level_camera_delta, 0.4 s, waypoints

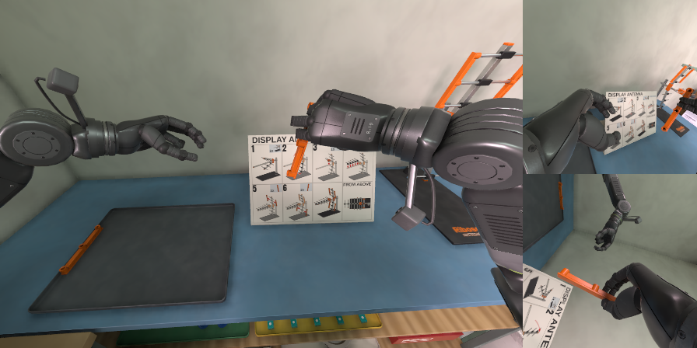R 88 138 339, -18 30 94, -96 -25 -10, 8, tips 15 35 124, 24 58 126, 7 58 125, -10 42 56, -22 41 51. L -145 186 358, 84 55 2, -8 17 -98, 34, tips 14 -22 124, 24 -71 125, 7 -71 125, -10 -40 65, -22 -39 60. Base. Head 9 29. Camera 515, -1 58 81, 100 2 0

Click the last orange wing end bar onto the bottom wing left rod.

R567564460501492490492t502516495i498491497m499493497r500500500l501499500 L434545495523520518501t500500500i500500500m500501500r500500501l501499499 B500501500 E499499
